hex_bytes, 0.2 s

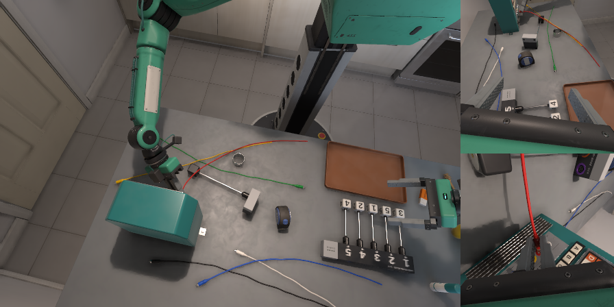R -140 799 232, 43 69 -58, 77 -62 -16, 10. L 448 653 170, -79 59 17, 37 24 90, 110. Base. Camera 1662, 3 91 42, 100 -3 0

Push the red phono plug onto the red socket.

7DD80280E800800800FFC800800800800800800000800800800
